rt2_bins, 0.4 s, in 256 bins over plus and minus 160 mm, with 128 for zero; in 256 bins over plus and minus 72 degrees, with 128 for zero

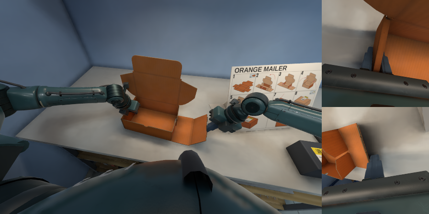R 425 -123 54, 3 44 -90, -6 -89 -44, 0. L 478 244 23, 40 -4 -92, -8 -100 1, 14. Base. Camera 105 16 509, 66 14 -74, 21 -98 0

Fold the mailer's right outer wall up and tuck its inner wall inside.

0 131 157 137 115 129 127 191 128 128 128 128 128 128 224 128 128 128
